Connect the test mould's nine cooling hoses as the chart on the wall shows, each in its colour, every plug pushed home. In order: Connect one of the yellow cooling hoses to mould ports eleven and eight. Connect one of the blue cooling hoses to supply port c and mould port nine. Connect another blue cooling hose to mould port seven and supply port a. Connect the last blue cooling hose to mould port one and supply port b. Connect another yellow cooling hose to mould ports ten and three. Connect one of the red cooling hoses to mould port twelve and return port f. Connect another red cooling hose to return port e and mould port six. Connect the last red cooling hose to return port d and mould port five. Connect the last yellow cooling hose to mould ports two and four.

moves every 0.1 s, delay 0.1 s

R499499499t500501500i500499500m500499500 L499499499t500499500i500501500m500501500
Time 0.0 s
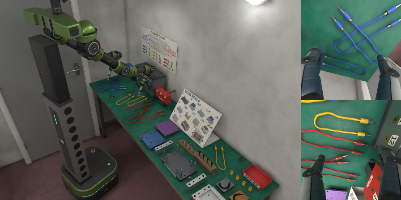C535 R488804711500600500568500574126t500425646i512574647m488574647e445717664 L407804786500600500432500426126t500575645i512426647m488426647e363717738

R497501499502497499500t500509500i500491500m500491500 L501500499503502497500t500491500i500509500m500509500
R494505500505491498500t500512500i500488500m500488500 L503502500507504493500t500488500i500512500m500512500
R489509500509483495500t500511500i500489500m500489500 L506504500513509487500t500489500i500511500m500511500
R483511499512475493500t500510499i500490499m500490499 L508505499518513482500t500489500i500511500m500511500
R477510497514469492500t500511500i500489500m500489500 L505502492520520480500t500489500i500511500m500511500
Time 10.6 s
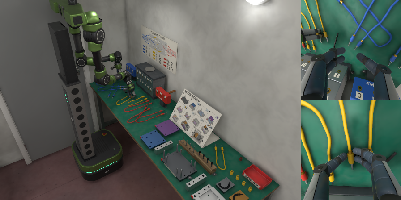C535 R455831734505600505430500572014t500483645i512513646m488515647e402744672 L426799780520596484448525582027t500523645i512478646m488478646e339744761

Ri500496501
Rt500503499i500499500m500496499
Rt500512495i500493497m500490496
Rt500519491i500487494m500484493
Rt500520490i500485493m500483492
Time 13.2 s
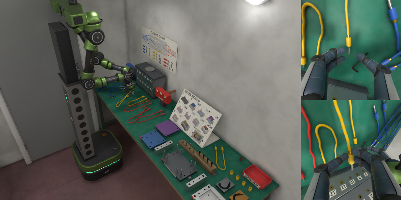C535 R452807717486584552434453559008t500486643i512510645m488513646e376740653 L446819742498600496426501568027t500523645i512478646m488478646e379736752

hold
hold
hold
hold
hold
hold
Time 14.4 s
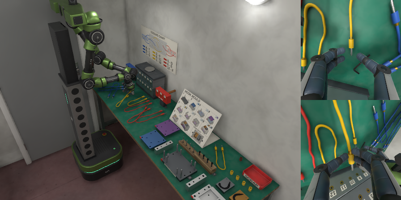C535 R452808717485583554435451558008t500486643i512510645m488513646e376740653 L447819741496600496426500567027t500523645i512478646m488478646e383733750

R505516499515506516500 L499500501500500501500
R505515500514505515500
R504512500512504512500
R502507500508503508500
hold
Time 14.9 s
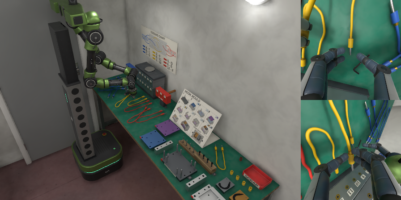C535 R454813717474569568450430552008t500486643i512510645m488513646e380742661 L447819741495600496426499567027t500523645i512478646m488478646e384733750

R499501500
hold
hold
hold
hold
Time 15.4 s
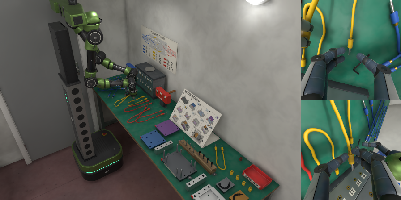C535 R454813717473566570452428550008t500486643i512510645m488513646e381742662 L447819741495600496426499567027t500523645i512478646m488478646e384733750

hold
hold
hold
L495505495502500497500
L491511490504501494500
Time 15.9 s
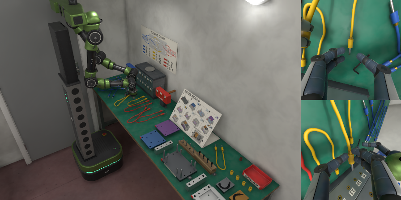C535 R454813717473566570452428550008t500486643i512510645m488513646e381742662 L447819741495600496426499567027t500523645i512478646m488478646e384733750

L487518484507501492500
L485522483508501491500t500498500i500503500m500503500
L488524486507501493500t500495499i500504499m500504499
L492524491t500498500i500502500m500502500
L496520496t500494498i500505499m500505499
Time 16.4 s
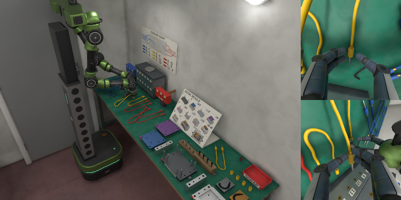C535 R454813717473566570452428550008t500486643i512510645m488513646e381742662 L443826736505600505426500568022t500520645i512481646m488481646e379735748

L498515498t500501500i500499500m500499500
R499499501 Lt500501501i500499501m500499501
L498504500
hold
Lt500497501i500502501m500504500
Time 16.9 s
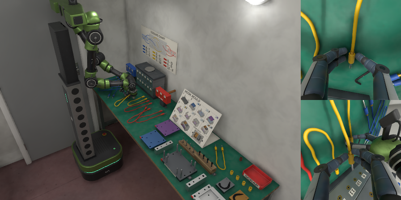C535 R454813718473566570453428550008t500486643i512510645m488513646e381742662 L443831735506600506426500568021t500519645i512483646m488480647e381734746

Lt500496501i500503501m500506500
Lt500495500i500504501m500506500
Lt500494500i500505500m500506500
Lt500494500i500505500m500506500
L497503501t500500499i500505500m500501499
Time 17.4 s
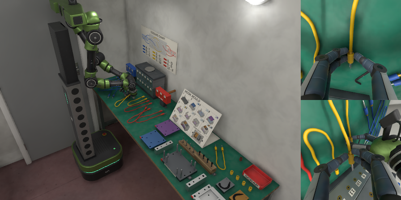C535 R454813718473566570453428550008t500486643i512510645m488513646e381742662 L443830735506600505426500568012t500515646i512486647m488486648e381734746

Lt500498499i500501500m500504499
Lt500489496i500506498m500510496
Lt500481492i500511496m500516494
Lt500476488i500516493m500519491
hold
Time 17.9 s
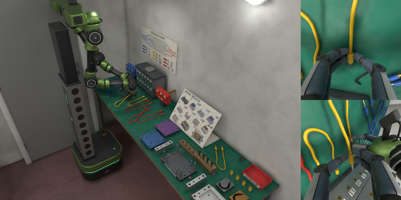C535 R454813718473566570452428550008t500486643i512510645m488513646e381742662 L443831735506600505426501568009t500513645i512488646m488487647e381734746

hold
L497494504t500479489
L498485506500501499500
L499470512498502497500
R499498501499500499500 L501457516495504494500
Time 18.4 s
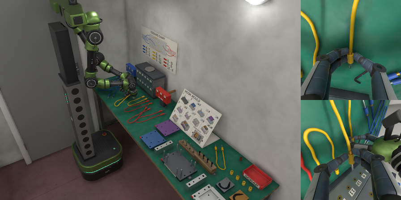C535 R454813718473566570453428550008t500486643i512510645m488513646e381742662 L443829736506600505427501568008t500512645i512488646m488487647e380734747

R502493504495501497500 L501448523491506492500
R507488508490501495500 L501444528489508489500
R516484514482502493500 L503451540487509488500
R524483520475503491500 L506463552486510487500
R532486527470504489500 L509479562485510487500
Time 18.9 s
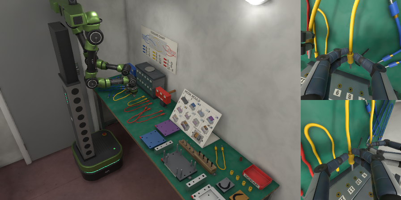C535 R457811720477575562450436559008t500486643i512510645m488513646e382743661 L444811745518598492434518573008t500512645i512488646m488487647e364741755

R537491531468505487500 L510492566485510487500
R540496534466505486500 L508509559486510488500
R540500533466505486500 L506523548487509489500
R534508530467505487500 L503529532489508491500
R527515524471505488500 L501528519492505493500
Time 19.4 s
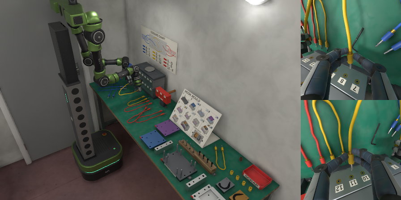C535 R472809730494596526447475581008t500486643i512510645m488513646e401744669 L448811766529591470448542575008t500512644i512487646m488487647e356743762

R521515519478503491500 L499519509496503495500
R518510514 L499510504
R513504509
hold
hold
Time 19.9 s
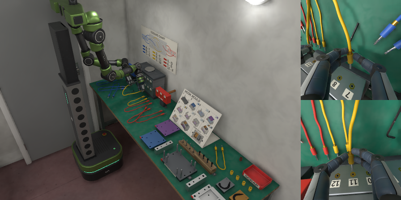C535 R480814736504600503449500586008t500486643i512510645m488513646e414742684 L449817770533587464453548574008t500512644i512487646m488487647e355743763

hold
hold
hold
R502499502499499501500
R505499503498498503500
R508498505497497504500
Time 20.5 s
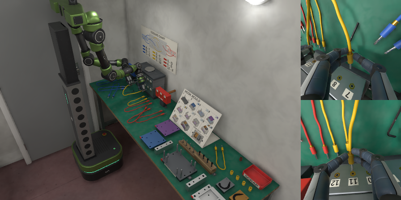C535 R481814737503600502448500586008t500486643i512510645m488513646e414742685 L449817770533587464453548574008t500512644i512487646m488487647e355743763

R509499505497497505500
R509499505
R509499505498498502500
R508499504
R507499504
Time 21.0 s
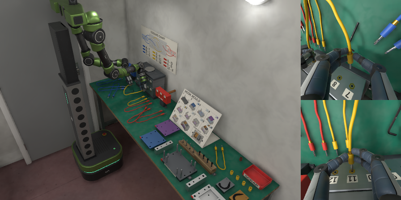C535 R484814739499600499446500584008t500486643i512510645m488513646e419740690 L449817770533587464453548574008t500512644i512487646m488487647e355743763

hold
R502499502
hold
hold
hold
R503499502501500500500t500522489i500482492m500481492
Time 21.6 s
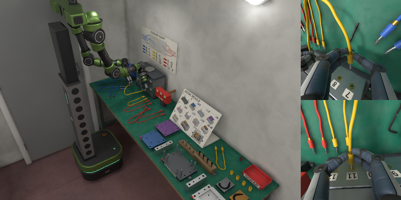C535 R486814740499600498445501584008t500486643i512510645m488513646e421739692 L449817770533587464453548574008t500512644i512487646m488487647e355743763

R507499504t500529483i500476488m500475488
R511499506t500530482i500475487m500474487
R513498508
R514498509503499496500
R513498508505500494500
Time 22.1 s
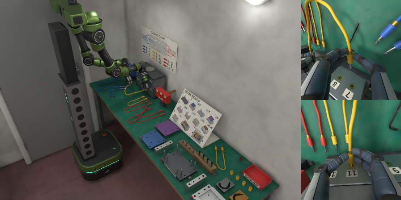C535 R488814741498600499445500584007t500487643i512510646m488512646e423738694 L449817770533587464453548574008t500512644i512487646m488487647e355743763

R513498509505500493500
R514497509
R512498508
hold
hold
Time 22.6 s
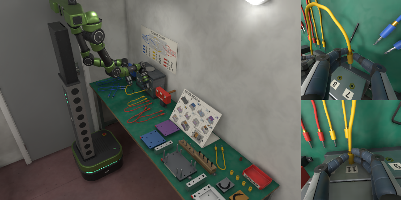C535 R491814742504600503445500584007t500487643i512510646m488513646e423738694 L449817770533587464453548574008t500512644i512487646m488487647e355743763

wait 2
R505498504
R502498502
R499499500
R497499498
R496499498
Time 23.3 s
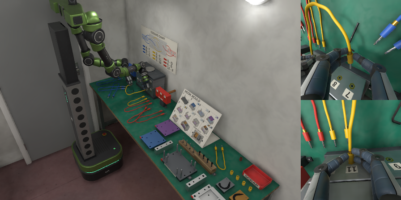C535 R491814742504600503445500584007t500487643i512510646m488513646e423738693 L449817770533587464453548574008t500512644i512487646m488487647e355743763

hold
hold
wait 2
R498499499
hold
hold
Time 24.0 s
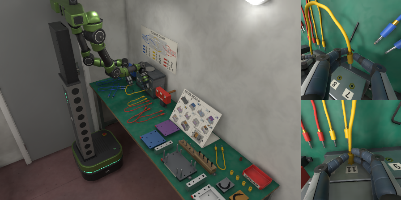C535 R490814742504600503445500584007t500487643i512510646m488512646e422739692 L449817770533587464453548574008t500512644i512487646m488487647e355743763

R498499499
hold
Rt500521490i500483492m500482491
Rt500504498i500499498m500497497
Rt500491502i500511501m500508500
Rt500489503i500512501m500510501
Rt500489503i500512501m500510501
Rt500495501i500505500m500505500
Rt500499500m500501500
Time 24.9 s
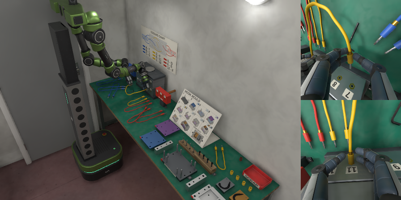C535 R490814742504600503445500584027t500477646i512521647m488521647e422739692 L449817770533587464453548574008t500512644i512487646m488487647e355743763

hold
Rt500501500
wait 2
R498497499
R493489495
R488479489501500500500 L499499499
R484472475505500502500 L502498497505501502500
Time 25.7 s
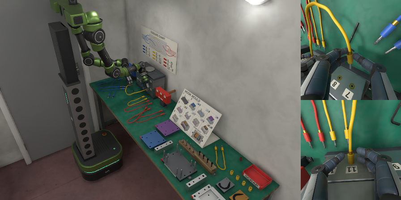C535 R490813742504600503445500584029t500477646i512522646m488522647e421739692 L449817770533587464453548574008t500512644i512487646m488487647e355743763

R483468460509500504500 L505497494512502505500
R485471445513501507500 L511495490521503508500
R488475439516501508500 L516494487528504511500
R492481444515501508500 L521492486532505512500
R495487456512501506500 L523492488532505512500
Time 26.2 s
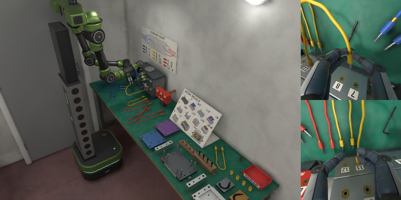C535 R484803728499599515446487583029t500477646i512522646m488522647e411743678 L451817768526594478452532582008t500512644i512487646m488487647e360742762

R496492473508501504500 L523493495525503508500
R497496486 L522495503516502505500
L515497506
L508498505
hold
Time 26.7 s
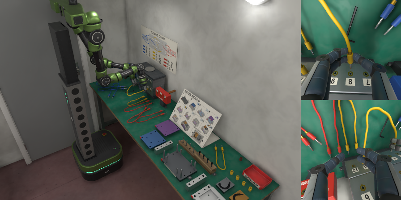C535 R483800717493596526448474582029t500477646i512522646m488522647e404744671 L460815767515599507454500589008t500512644i512487646m488486647e376737757

hold
hold
hold
hold
hold
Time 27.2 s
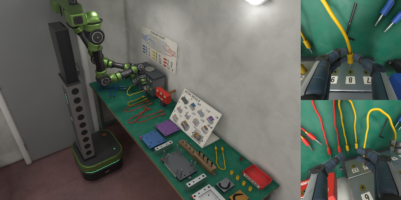C535 R483800717493596526448475582029t500477646i512522646m488522647e404744671 L460815768515599508454500589008t500512644i512487646m488486647e377737757

hold
R500499501
hold
hold
R499499500
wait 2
L502499503500501500500
L506499505499502501500
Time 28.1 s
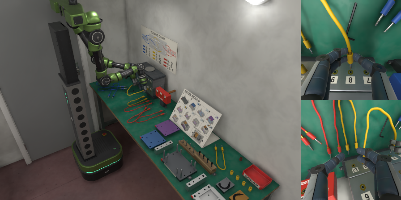C535 R483800717493596526448475582029t500477646i512522646m488522647e405744671 L461815768515599508454500589008t500512644i512487646m488486647e377737757

L509499507499503501500
L509499507499503501500
L508499507
L508498506
L507499506
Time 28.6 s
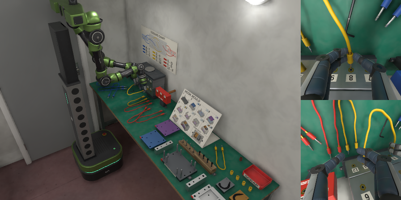C535 R483800717493596526448475582029t500477646i512522646m488522647e405744671 L464815770514599507457500590008t500512644i512487646m488486647e381735757

L506499505
hold
L502499502
hold
hold
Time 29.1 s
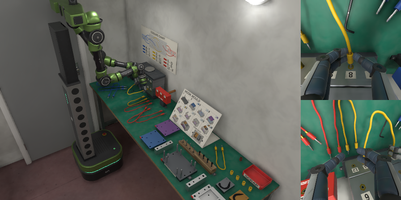C535 R483800717493596526448475582029t500477646i512522646m488522647e405744671 L466814772514599506457500590008t500512644i512487647m488487647e383734758

hold
L503500503500501501500t500476487i500520490m500523489
L506500505t500469481i500526487m500529485
L510500507t500468480i500527486
L513499509m500530484
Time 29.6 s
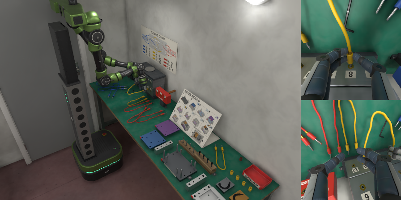C535 R483800717493596526448475582029t500477646i512522646m488522647e405744671 L467815772513599506457500590007t500511644i512487646m488487647e384733758

L515499510
L514499509
L515498509
L515498509501500499500
L511499507
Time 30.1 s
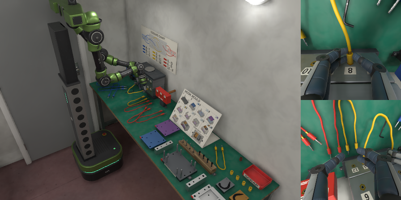C535 R483799717493596526448475582029t500477646i512522646m488522647e405744671 L470815774512599506457499591007t500511644i512487647m488486647e390730759

L509498506
hold
hold
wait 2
L506499503
L502499502
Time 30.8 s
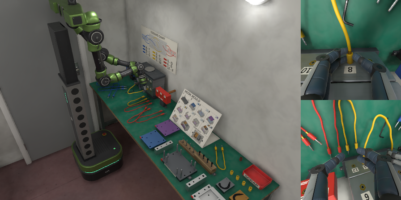C535 R483799717494596526448475582029t500477646i512522646m488522647e405744671 L471815775512599507458499591007t500511644i512487647m488486647e391729759

L499499500
L496499499
hold
L497500499
L497500499
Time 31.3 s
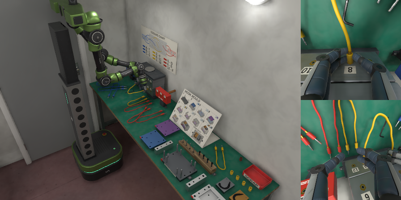C535 R484800717493596526448475582029t500477646i512522646m488522647e405744671 L470815775513599507457499590007t500511644i512487647m488486647e389731759

hold
hold
hold
R490501503501502500500 Lt500470481m500529485
R480504507502505500500 Lt500478488i500519491m500521490
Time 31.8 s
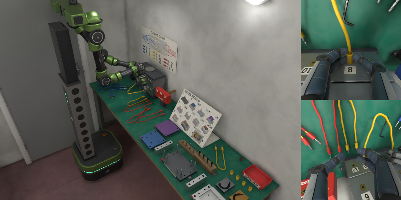C535 R483800717493596526448475582029t500477646i512522646m488522647e405744671 L470815775513599507457499590007t500511644i512487647m488486647e389731759

R465508512504509501500 Lt500497497i500504497m500505496
R454511517506512502500 Lt500510502i500493500m500493500
R445513520507515503500 Lt500512502i500491500m500491500
R440514522508517503500 L496498499t500513502i500490500m500491500
R438515523508517503500 L494490497t500506501i500495500m500496500
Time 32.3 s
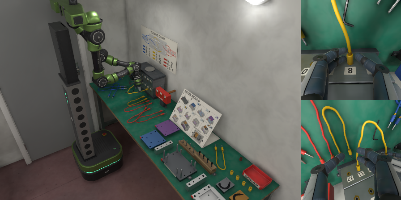C535 R470803723496595532460469586029t500477646i512522646m488522647e398744667 L470815774513599507457499590023t500520645i512480646m488480647e389731758

R437516523508517503500 L489482495t500501500i500499500
R437516523508517503500 L477476496499503500500
R437516522508518503500 L464476500499506501500
R441518521508517503500 L449482507499511502500
R448521518507516503500 L440490514499514502500
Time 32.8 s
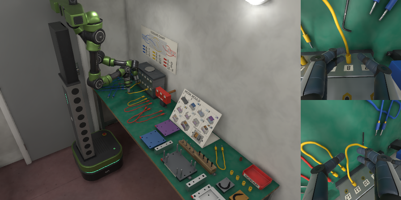C535 R446809732501591542482459589029t500477646i512522646m488522647e390743656 L463808773513599506461499592029t500524645i512478646m488477647e380735758

R461522514506512502500 L434497519499517502500
R474521509505509502500 L432501521499518503500
R485515505 L432504522500519503500
R493508502502503501500 L434508521500519503500
L444519517500518503500
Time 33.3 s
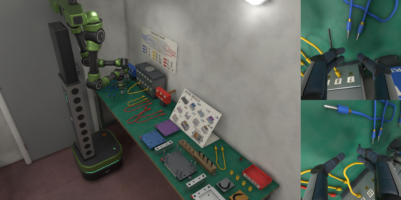C535 R434817736506588547495453588029t500477646i512522646m488522647e391742650 L439808780510599502482500598029t500524645i512478646m488477647e353744761

L457530512500517502500
L472534508500514502500
R499500500 L483531504500511501500
L491520502
hold
